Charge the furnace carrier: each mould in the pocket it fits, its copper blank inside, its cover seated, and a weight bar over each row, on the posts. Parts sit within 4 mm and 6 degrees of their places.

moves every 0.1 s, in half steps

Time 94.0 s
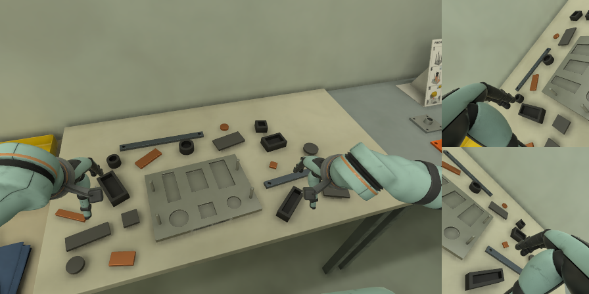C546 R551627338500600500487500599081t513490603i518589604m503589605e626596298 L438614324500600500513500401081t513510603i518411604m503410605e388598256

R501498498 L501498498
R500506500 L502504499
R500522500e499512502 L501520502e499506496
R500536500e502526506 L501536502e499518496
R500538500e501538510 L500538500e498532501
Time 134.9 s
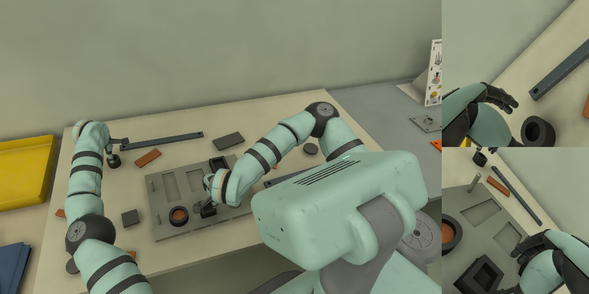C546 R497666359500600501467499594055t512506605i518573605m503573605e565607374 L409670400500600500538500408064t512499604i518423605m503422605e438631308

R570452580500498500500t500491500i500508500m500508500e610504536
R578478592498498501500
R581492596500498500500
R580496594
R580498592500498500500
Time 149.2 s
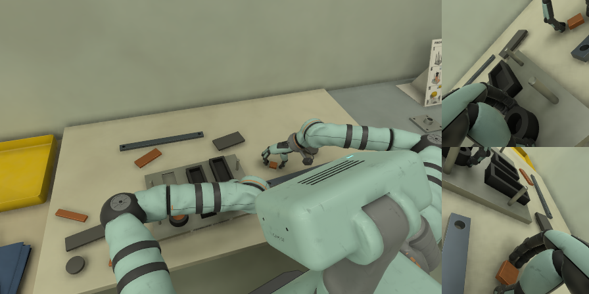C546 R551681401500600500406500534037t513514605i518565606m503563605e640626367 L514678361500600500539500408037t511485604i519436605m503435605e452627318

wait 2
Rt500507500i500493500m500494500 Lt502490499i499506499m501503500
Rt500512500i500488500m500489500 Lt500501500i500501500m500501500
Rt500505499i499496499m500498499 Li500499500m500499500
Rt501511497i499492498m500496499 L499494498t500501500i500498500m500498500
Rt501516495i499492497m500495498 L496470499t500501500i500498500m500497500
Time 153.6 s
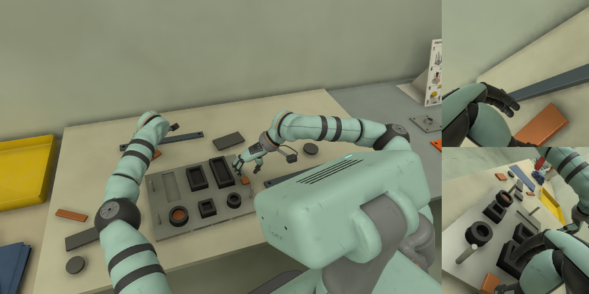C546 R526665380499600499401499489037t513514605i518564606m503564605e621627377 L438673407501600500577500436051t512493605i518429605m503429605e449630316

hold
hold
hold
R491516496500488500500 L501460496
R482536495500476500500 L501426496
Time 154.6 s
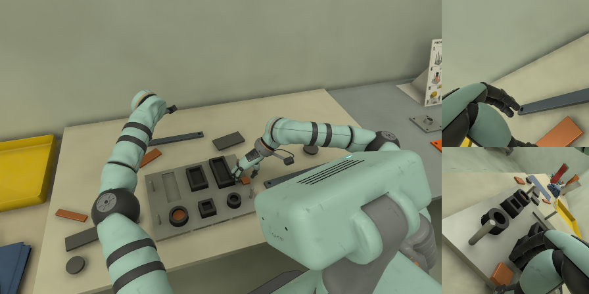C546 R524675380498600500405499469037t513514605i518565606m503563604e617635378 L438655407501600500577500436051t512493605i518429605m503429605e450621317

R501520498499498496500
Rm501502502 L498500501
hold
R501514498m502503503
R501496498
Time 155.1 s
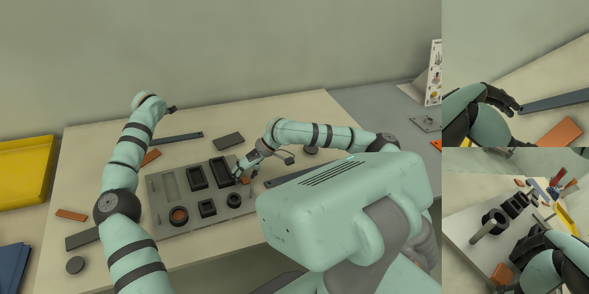C546 R524675381497600500405497468037t513514605i518565606m503563604e618636378 L438655407501600500577499436051t512493605i518429605m503429605e450622317

R499476496500502492500
R499466496500518494500
R501466496501538498500
R503476495501558498500m499499499
R501486496499572498500
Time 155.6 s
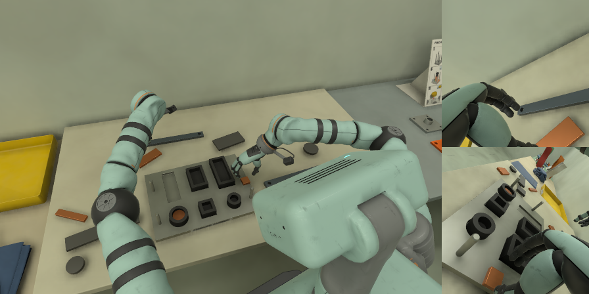C546 R524669380501600500400501495038t513514605i518565606m504566606e620628378 L438655407501600500577499436051t512493605i518429605m503429605e450621317

R499492498500578500500m499499499
R498496499501580502500
R498496499501582502500
R499496496500582500500
R499498496500580500500
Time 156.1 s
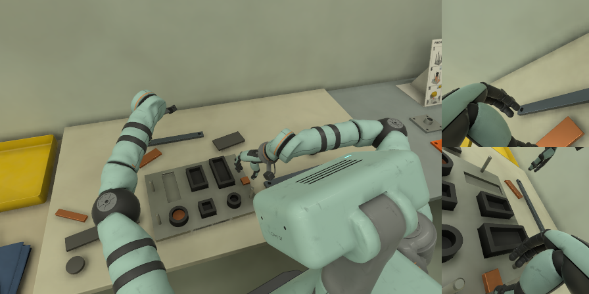C546 R524669381500600499425500566038t513514605i518565606m503565605e615622379 L438655407501600500577499436051t512493605i518429605m503429605e450621317

R497498497500576500500
R498500499502564499500
R499502498501548498500
R501500496499528498500
hold
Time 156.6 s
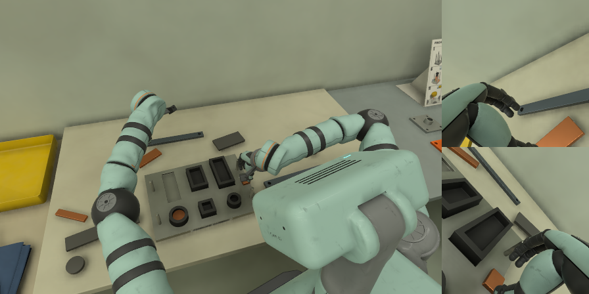C546 R523670381499600500467500595038t513514605i518565606m503565605e603617381 L438655407501600500577499436051t512493605i518429605m503429605e450621317

hold
hold
hold
R501508498500498500500
R501520498500496500500
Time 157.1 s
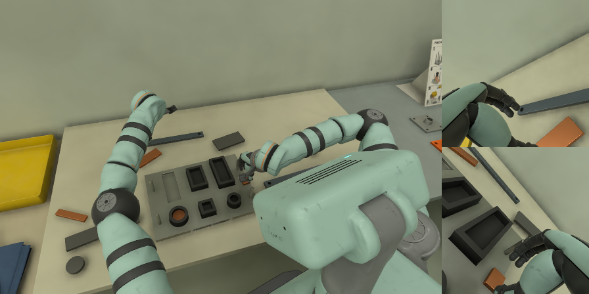C546 R524671381500600500467500594038t513514605i518565606m503565605e602618382 L438655407501600500577499436051t512493605i518429605m503429605e450621317

R502526499500496500500
R501528498
R501524498
R501518498
R499508498
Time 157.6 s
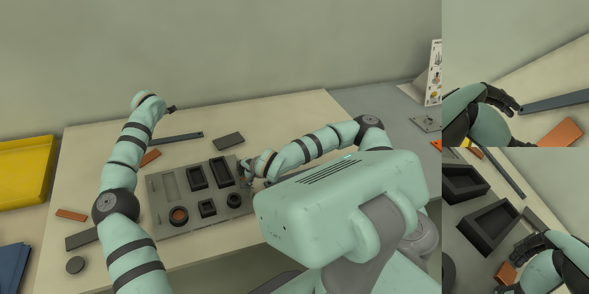C546 R524678381500600500466500594038t513514605i518565606m503564605e603623382 L438655407501600500577499436051t512493605i518429605m503429605e450622317

hold
hold
hold
Rt500506500i500494500m500494500 L501534496t500498500i500501500m500501500
Rt500511500i500488500m500489500 L501568496t501493500i500504500m500502500
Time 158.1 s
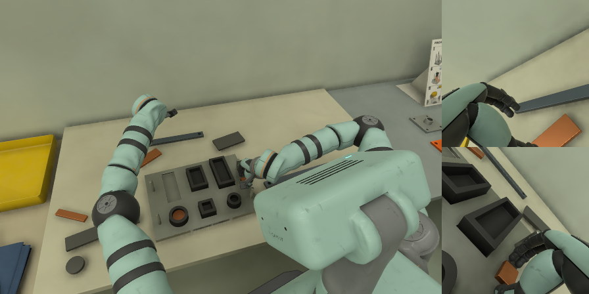C546 R524678381500600500466500594033t513516605i518563606m503562605e603623382 L438661407501600500577499436050t513492605i518429605m503429605e449623317

Rt500507500i500492500m500493500 L499576496t500498500i500501500m500501500
Rt500508498i500494498m500498499 L501566498t500492500i500505500m500503500
Rt501513496i500493497m500497498 L503538497t500502500i500499500m501500500e504516501
Rt502517495i500490497m500495498 L501510496i500499500
Li500498500m500499500
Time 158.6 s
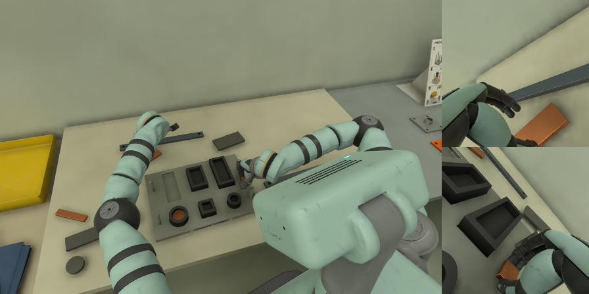C546 R524678381500600500466500594021t513523604i518556605m503557605e603623382 L438673407501600500577500436046t513489605i518431606m504431605e449630316

Rt501514496
hold
R501494498
R501470498
R496442495
R480420481
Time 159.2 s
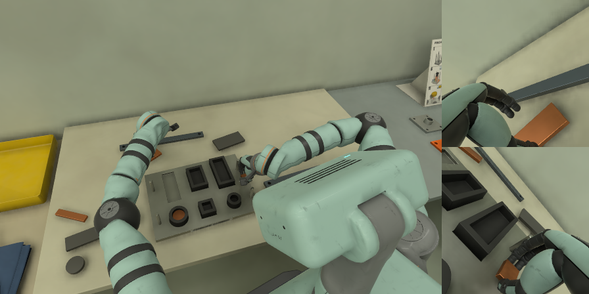C546 R524672381500600500466500594021t513523604i518556605m503557605e603619382 L438673407501600500577499436047t513491605i518430606m503431605e448630316

R460414461
R430440436
R408474418500502500500
R400500410
R405514412500502500500e368494464
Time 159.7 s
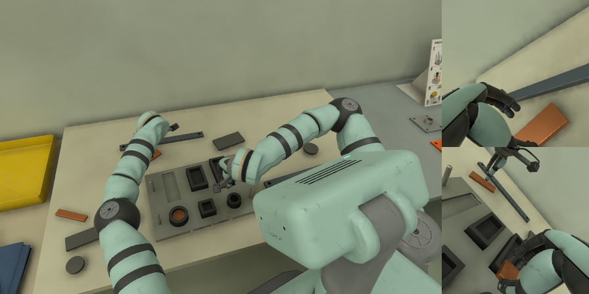C546 R504661363500600500467500594021t513523604i518556605m503557605e576606378 L437673407501600500577499436047t513491605i518430606m503431605e449630316

R432530434e403518471
R460540459e441532483
R484528482e474528495
Re496516501
hold
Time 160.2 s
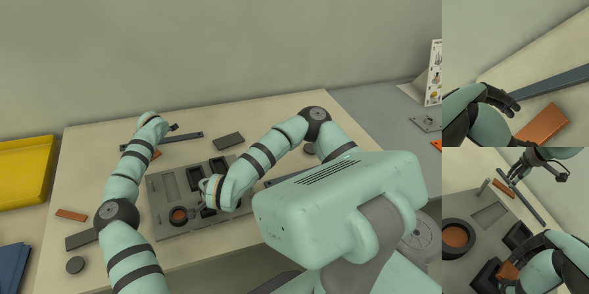C546 R493668353500600500467500595021t513523604i518556605m503557605e560610373 L437673407501600500577499436047t513491605i518430606m503431605e449630316

R502496499
hold
R502498499500502500500
R502502499 L501502498501504502500
R502508499500502500500 L499514498501508502500
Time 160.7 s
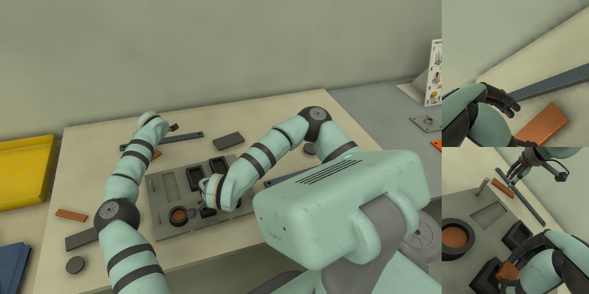C546 R493669353500600500468500595021t513523604i518556605m503557605e560610373 L437673407500600500576500435047t513491605i518430606m503431605e449630316

R502512499500504500500 L498522499500508500500
R501512498 L499528498500506500500
R501510498 L503528497
R502508499 L503522497
L501512498
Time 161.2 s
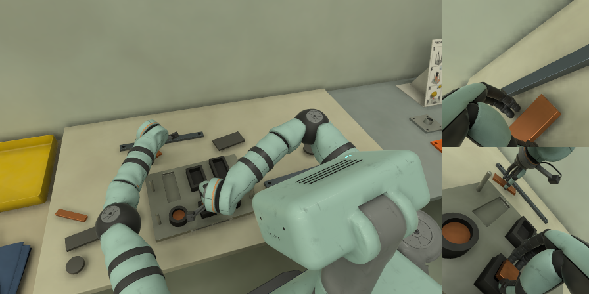C546 R493672354500600500470501595021t513523604i518556605m503557605e560612373 L437681407500600500573500431047t513491605i518430606m503431605e449634316

R503498497 L501504496
hold
Rt502514496i499491497m501494498
R500498500
Rt501507498i499495499m500497499 Lt500494500i500505500m500506500
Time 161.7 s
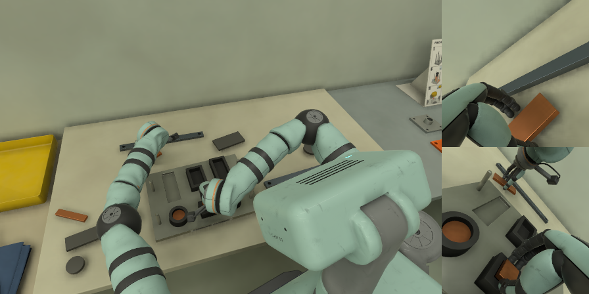C546 R493673354500600500470500595021t513523604i518556605m504557605e560612373 L437682407500600500573500431048t513491605i518430605m503430605e449634316

Rt499500500i501500500m499500500 Lt500488500i500511500m500511500
Rt500499500i501501500m499501500 Li500512500m500512500
Rt500499500i501502500m500502500 Lt500496500i500503500m500501500
R504482501500498500500t500499500i500503500m500503500 Lt501489498i500504499m500501499
R512454505500494500500t500498500i500503500m500503500 Lt501481495i499508497m500504498
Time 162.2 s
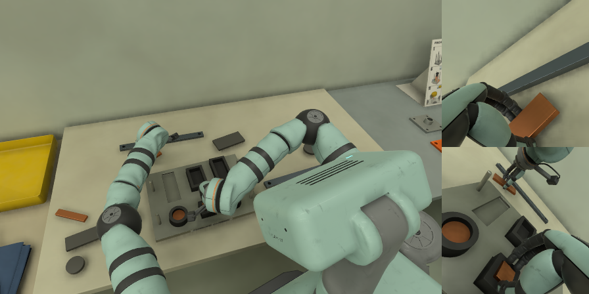C546 R493671354500600500469500595025t513520604i519558605m503559605e560611373 L437682407500600500573500431034t513485605i518439606m503438605e449634316

R536442523500488500500t500492500i499508500m500509500 Lt501479494i499510497
R572452548500482500500t500486500i499513500m500513500e606502539 Lt501479494i499513497m500508498
R597470566500476500500t500482500i499517500m500517500e643528543 L503488497500504500500t501480495
R605486572500474500500t500485500i500514500m500513500e658542531 L505466496500512500500
R607494572501476498500e661542511 L517446493500530500500i500513497
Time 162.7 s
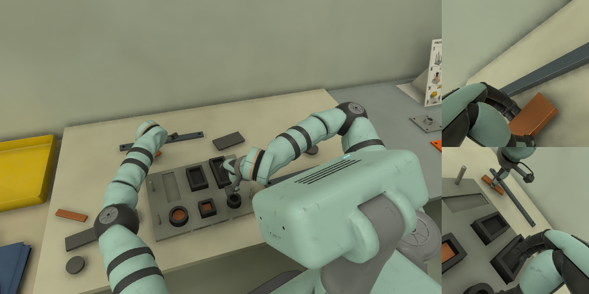C546 R513662368499600499452500588061t512503604i518576605m503576605e591613381 L437679407500600500570500428031t513482604i517439605m503439605e447633315

R609496569501476498500i500503500 L539436485500550500500
R606498568500474500500 L560444477500564500500
R607498570500474500500 L574462475500568500500
R607498572499476498500 L580480475499568498500
R605498572501476498500 L583488477499570498500
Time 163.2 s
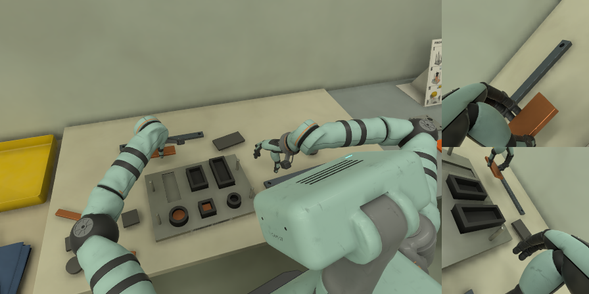C546 R542661388500600499432500574068t512499604i518579605m503579605e633617370 L454669402499600500520500402031t513482604i517439605m503439605e438632308

R603498573502474499500 L582492475499570498500
R603498571500474500500 L582494475499570498500
R605496570499474498500 L582496475499570498500
R605498570501474498500 L582496475499570498500
R602506569502474499500 L582494475499570498500
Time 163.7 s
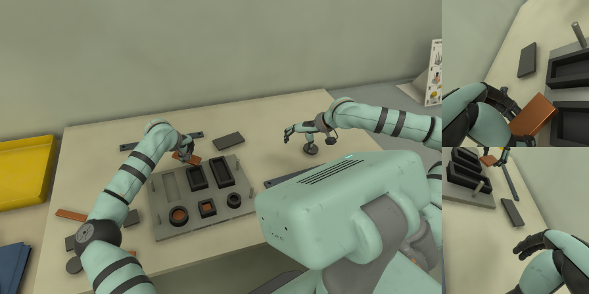C546 R572662408500600499417500555068t512499604i518579605m503579605e651610353 L476668396499600500455500411031t513482604i517439605m503439605e440636308

R600520568500474500500 L582496475499568498500
R580534555500476500500 L585496476499568498500
R548546530501482498500 L585496476498570499500
R522540511501488498500 L575494477499562498500
R506516500 L559494479499548498500
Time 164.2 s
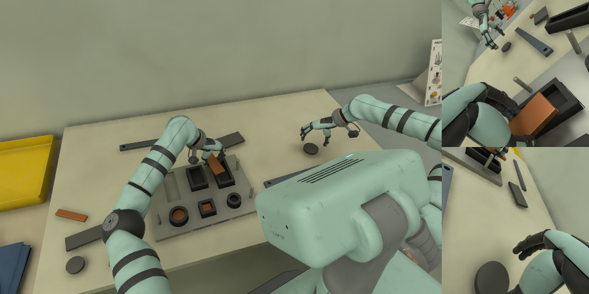C546 R590671421500600499408500539068t512499604i518579605m503579605e651613354 L499668391500600500411500455031t513482604i517439605m503439605e450639316

L537494483500532500500
L516494489
R499496496
L501494498499500498500
hold
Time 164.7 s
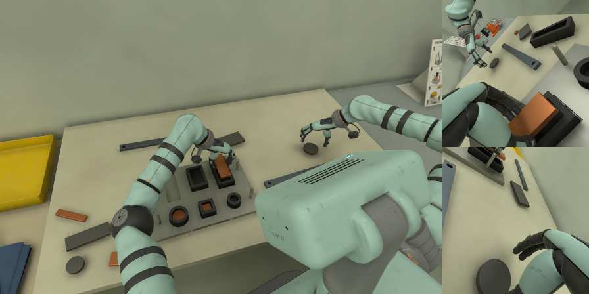C546 R590672421500600500408500538068t512499604i518579605m503579605e651613354 L504668389500600500405500468031t513482604i517439605m503439605e454639318

hold
R499508496 L501502496
R496520495 L503510497502500499500
R497526497 L501512498
R499528498 L499510498
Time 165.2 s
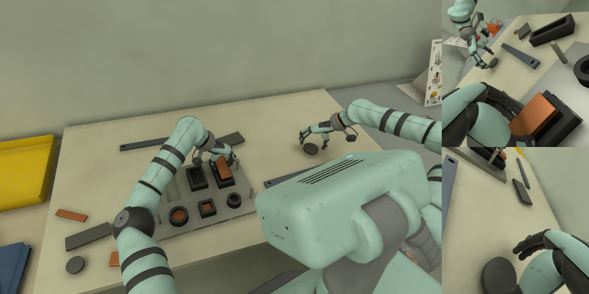C546 R590676421500600499408500538068t512499604i518579605m503579605e651615355 L504671389500600500405500468031t513482604i517439605m503439605e454641318

R499524496 L499508496
R499518496 L499504496
R499508496 Lt500480495m501508498
hold
hold
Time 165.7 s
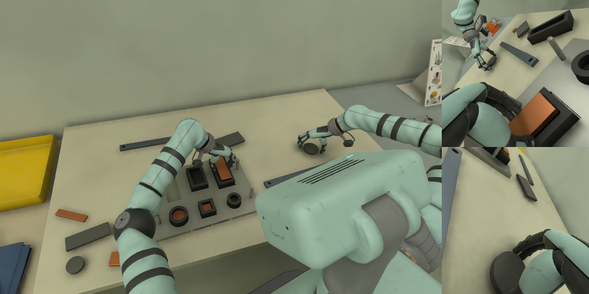C546 R589681421500600499408500538068t512499604i518579605m503579605e651617356 L504673389500600500405500468031t513482604i517439605m503439605e454642318

L499494496
L499494496500498500500
hold
L499496496
hold
hold
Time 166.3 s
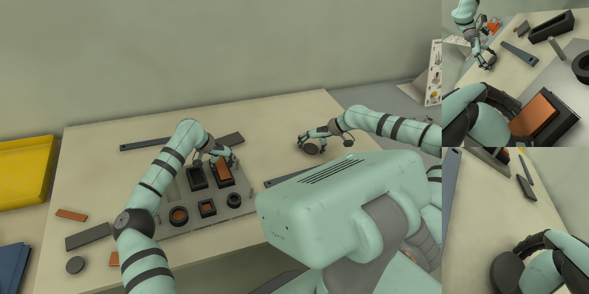C546 R589681421500600499408500538068t512499604i518579605m503579605e651617356 L504673389500600500405500468031t512482604i517439605m504438605e454642317

L499496496
hold
L497498497
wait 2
L498496494502498499500
L498496494502496499500
Lt503480494i500512497
L499498496
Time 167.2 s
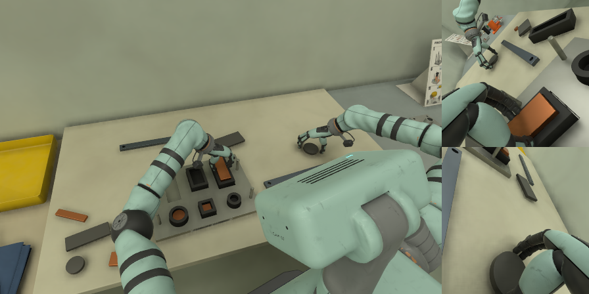C546 R589681421500600499408500538068t512499604i518579605m503579605e651617356 L504673389500600501406500466031t511482604i518439605m504438605e453642317

hold
hold
Rt500507500i500494500m500494500 L499500496t501490498i500506499m500504499
Rt500512500i500488500m500489500 Lt499500500i499500500m500500501
Rt500513500i500488500m500488500 Lt500501500i500499500m500499500
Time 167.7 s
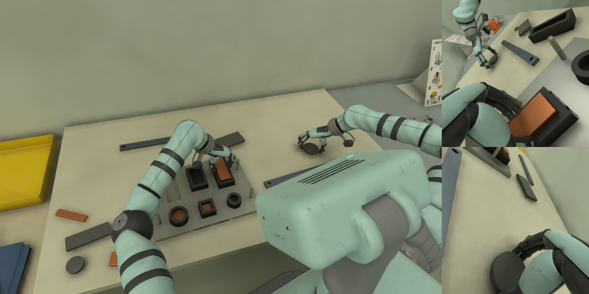C546 R589681421500600500408500538057t512504604i518574605m503574605e651617356 L504673389500600501406501466032t512483604i518439605m504438605e453642317

Rt500505500i500498500m500499500 L499496496500498500500t500501500i500498500m500498500
Rt501509500i500496500m500499500 L496472493500494500500t500502500i500498500m500497500
Rt501516499i500492500m500498500 L485446483500488500500t500503500i500497500m500497500
Rt501516498i499490499m500496499 L458444454500474500500t500507500i500494500m500494500e435470462
Rt501517498i499488499m501493499 L433458425500464500500t501506500
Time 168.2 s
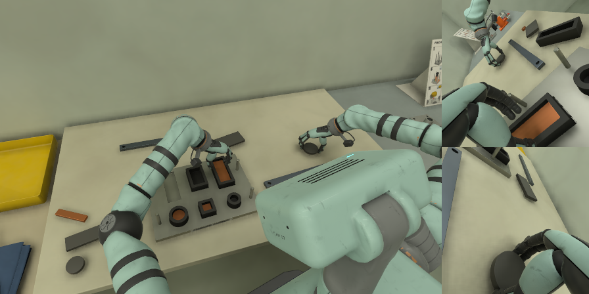C546 R590681421500600499408500538050t513509605i518571605m503572605e651617356 L500664384500600501411500455040t511486604i518434605m504434606e445638312

L420476408498460499500
R499492496 L415490405498458499500
R497472497t500517498m500493499 L416496407498458499500
R489448491 L418498407498458499500
R456438469 L417498405498458501500
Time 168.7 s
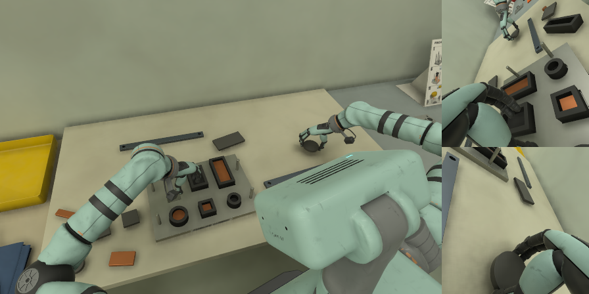C546 R588676420500600499408500538049t513509604i518571605m503571605e651615355 L477662360500600501435501424047t512491604i518431605m504430605e421634283

R421442447 L415498405498458501500
R401460434e485494514 L413498406498458499500
R391482429 L413498406498458499500
R388492427501500502500 L416500407498458499500
R390496427 L418504409498458501500
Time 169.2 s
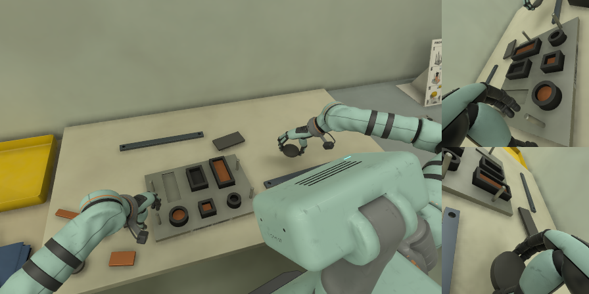C546 R561667403501600500408501538049t513509604i518571605m503571605e647614360 L454662334500600501471501404047t512491604i518431605m504430605e415622245

R390496427 L421518410496458501500
R388496427 L427534419498460499500
R388498427 L451544445498468501500
R388498427 L475546472498478501500
R389498429 L490530488500488500500
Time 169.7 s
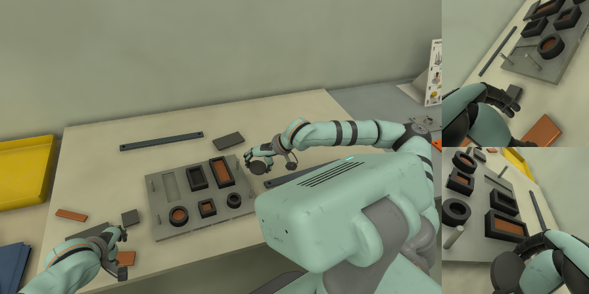C546 R530668383501600500408501538049t513509604i518571605m503571605e626623375 L438672317500600500503500400047t512491604i518431605m504430605e423604225

R390496427
R392494424
R392494426 L503496497
R390496427
R390498427
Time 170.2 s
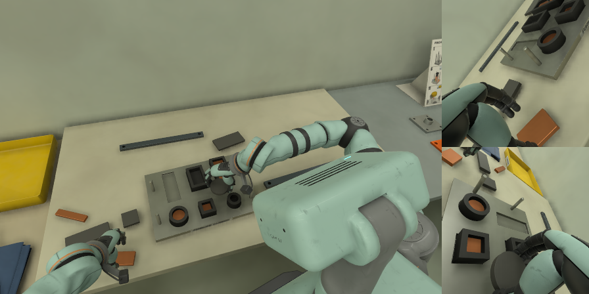C546 R499667363501600500408501538049t513509604i518571605m503571605e590625383 L438673316500600500505500400047t512491604i518431605m504430605e423604225

R392498426
R398496431
R416496445
R441496458
R471496479
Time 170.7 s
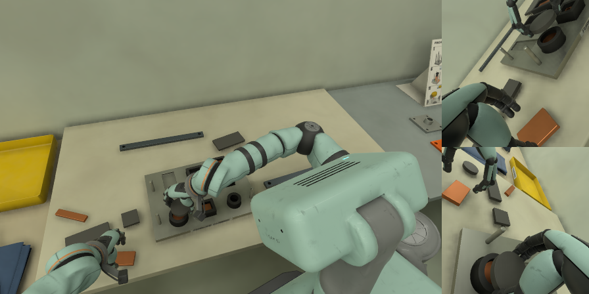C546 R473667347501600500408501538049t513509604i518571605m503571605e560624375 L438673316500600500505500400047t512491604i518431605m504430605e423604225

R495498495
hold
hold
R502496499501500502500
hold
